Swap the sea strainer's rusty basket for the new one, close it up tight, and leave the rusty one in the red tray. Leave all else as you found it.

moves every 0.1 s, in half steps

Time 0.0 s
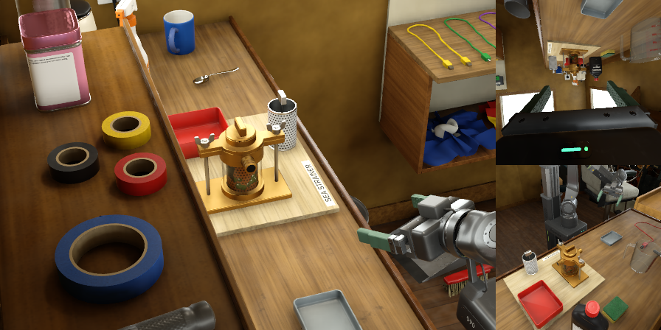C536 R547708497443539572422502437110e627637516

hold
B499496500
B495486500
B490472500
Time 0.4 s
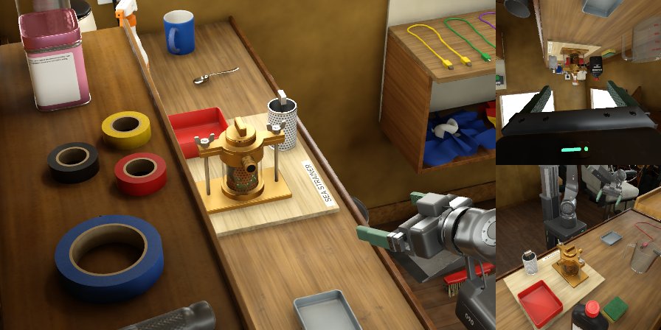C536 R547708500443539572422502437110e627637519

B486460500
B483451500
B481445500
B480444500
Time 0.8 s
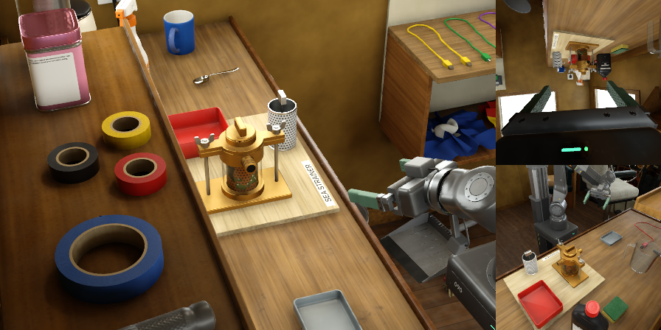C536 R546708525443539572422502437110e626637540

B481446500
B484453500
B487462500
B491474500
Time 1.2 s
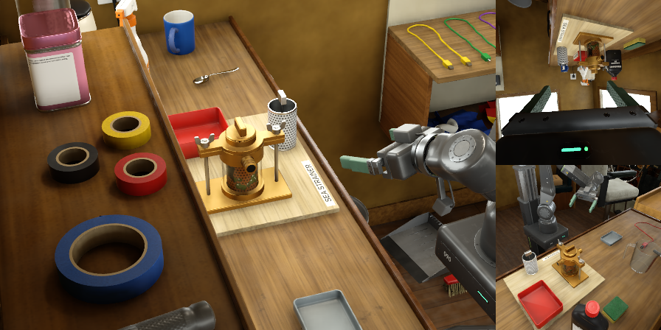C536 R545708546443539572422502437110e625637563

B495487500
hold
hold
hold
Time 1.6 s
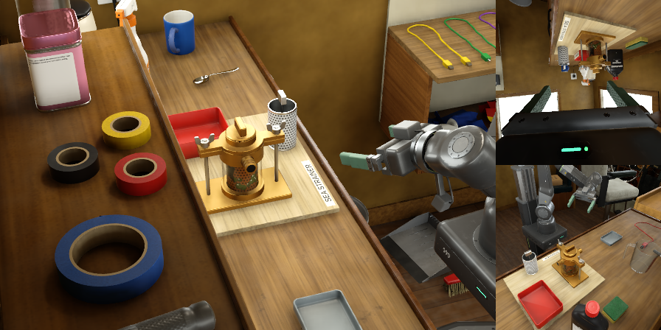C536 R545708547443539572422502437110e625637566

hold
R495496512486514508497
R490492519474530514494
R489490522469536519500
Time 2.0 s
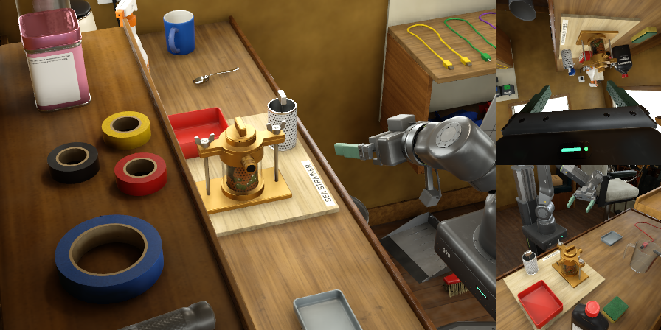C536 R544707549451545574414489450110e625637566

R489492522468540521500
R490492524467542522500
R489492522467542522493
R489490522469544523500
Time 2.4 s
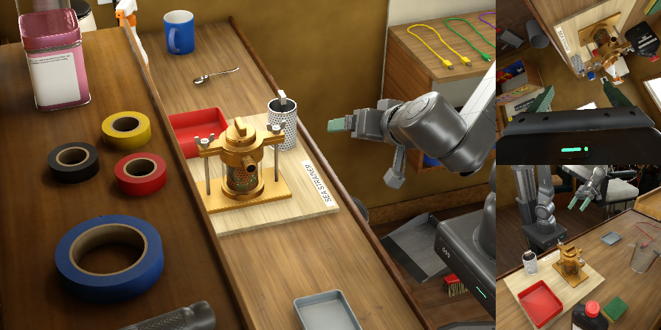C536 R541705554466557575408465485097e624637566

R488492520472546524496
R487494518472548524500
R487494518472550524497
R487494518473550526500
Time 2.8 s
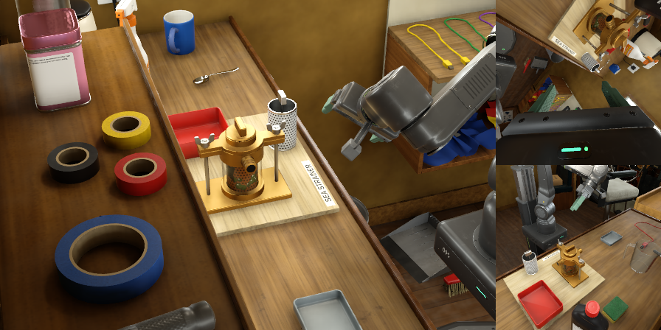C536 R538704558482568571418450527090e622638565

R486496516474552527496
R486498516476554527500
R485498515475556525496
R483500516475556525500
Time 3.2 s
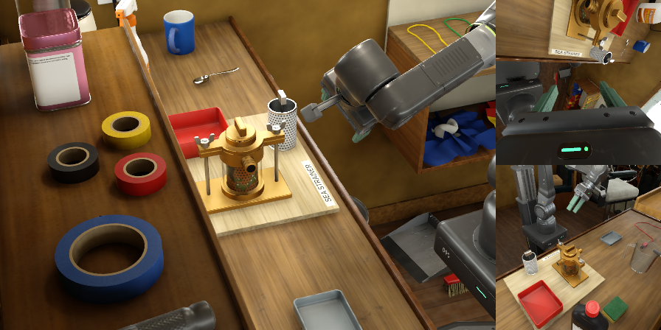C536 R535703562496579561449446567082e618638564

R482502517477558526496
R481504515479560525500
R480504513478562523495
R478506514480562522500
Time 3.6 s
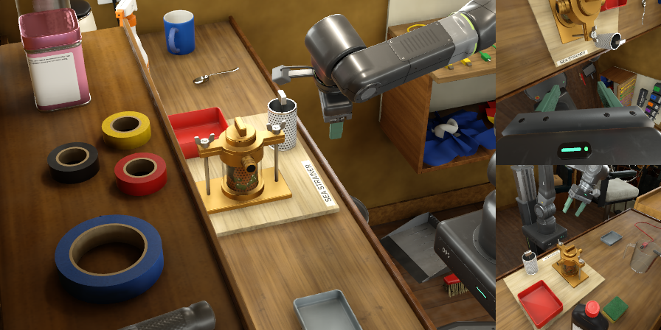C536 R530704565506588547496454588073e614639564

R476508515480564522496
R474510516480566522500
R473510517482566521496
R471512518483566518500
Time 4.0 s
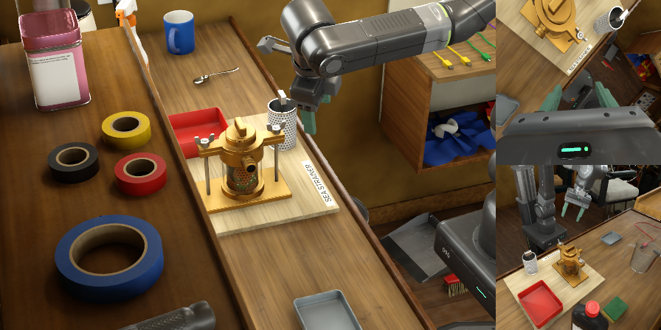C536 R524707568511595529546469583065e609639565

R469512519482568517496
R467512520482568517500
R467514522481568515495
R466512525481568515500
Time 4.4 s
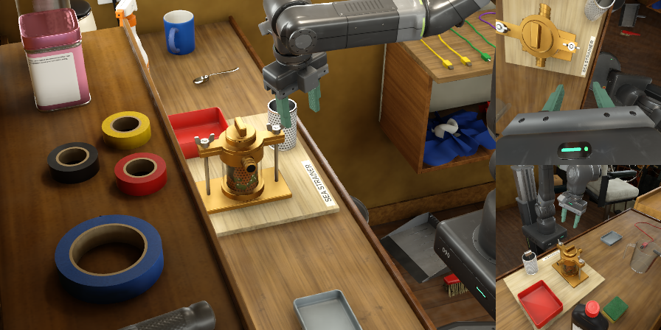C536 R516710573510599509585487551056e603640567

R466510529482564514497
R466506543488546511500
R468500555496526509500
R474500550500514509500
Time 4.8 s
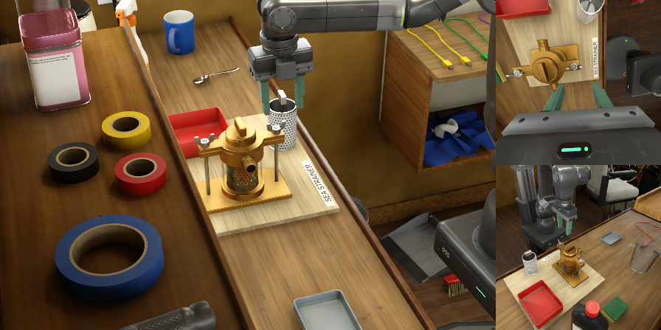C536 R509711583503600500597497523053e599642570

R484500538501510506497
R492498527500506504500
R497498515499504503500
R501498506501502502500
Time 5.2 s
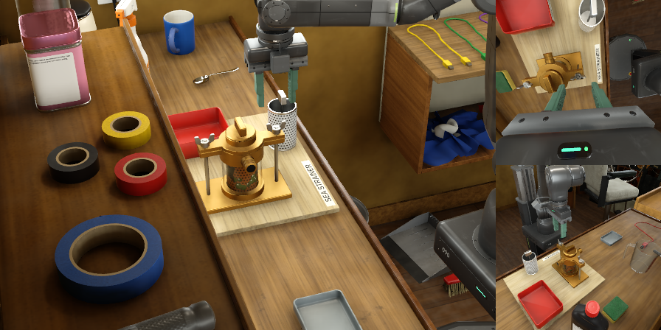C536 R506711588500600499598500519050e597642572

hold
hold
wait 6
R504498498
hold
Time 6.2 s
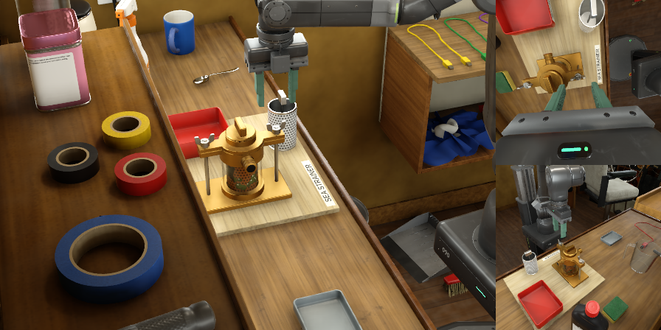C536 R507711588500600500598500519050e597642572

hold
hold
R502512499
R501528497
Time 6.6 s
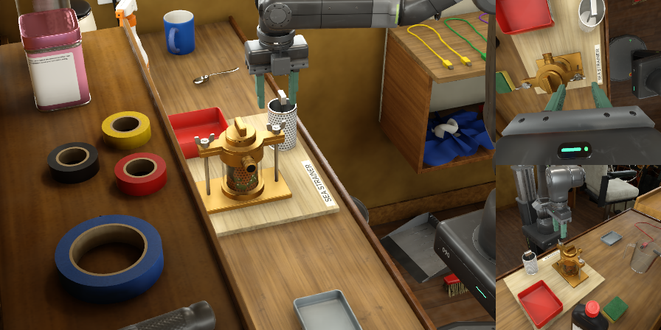C536 R507713588500600500598500519050e597642572

R501538497500498500500
R502542499
R502542499
R502540499
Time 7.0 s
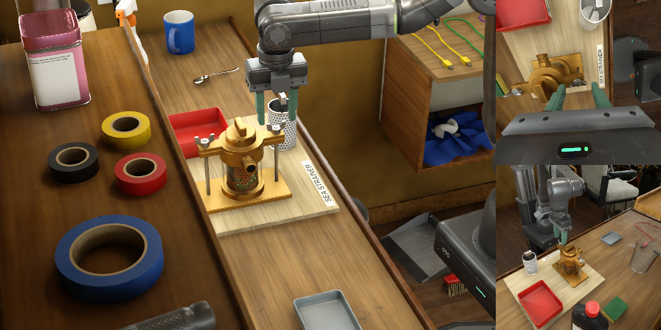C536 R507722588500600500598500520050e596642572

R500532500
R503522501
hold
hold
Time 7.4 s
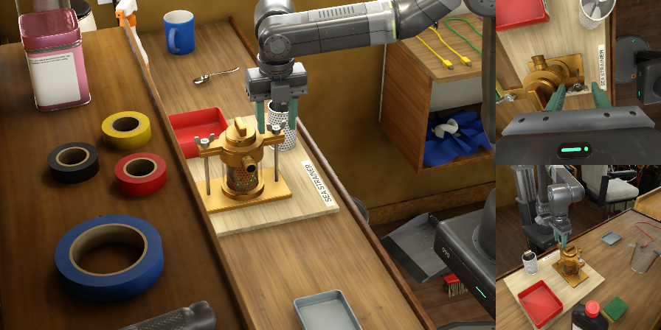C536 R507727588500600500598500520050e594643572

R502498499
R502498499500498500460
R502498499500498500460
R502500499500500500460
R502500499500500500460
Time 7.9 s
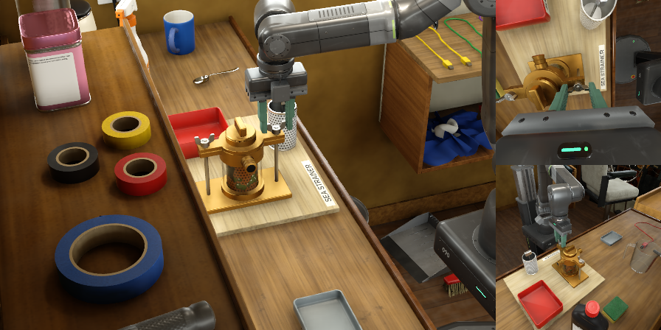C536 R506727588500600500598500520039e594643572

R503500501500500500490
R503500501500500500490
R503500501500500500490
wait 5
R503500501500452500500
R501500502500402500500
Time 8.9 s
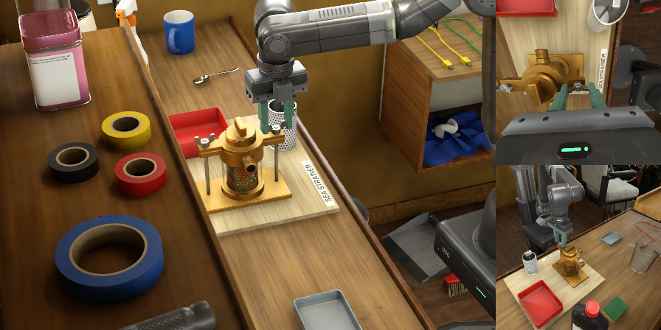C536 R506727588500600500590500544038e594643572

R501500502500382500500
R500500500500382500500
R500500500500382500500
R500500500500390500510
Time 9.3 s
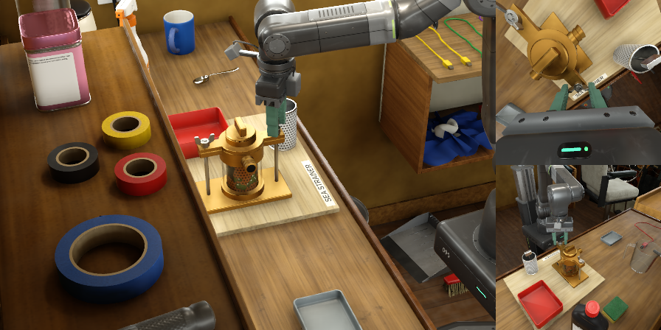C536 R507727588500600500523500597038e594643572

R500500500500430500500
hold
R500500500501496502500
R504496498
